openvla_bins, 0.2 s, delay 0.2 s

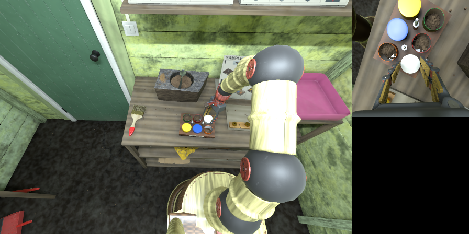R 218 5 990, -13 55 82, -42 -79 46, 59. Base. Head 2 60. Camera 1718, 0 -50 -86

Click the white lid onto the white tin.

128 128 128 128 128 128 143 128 128 128 128 128
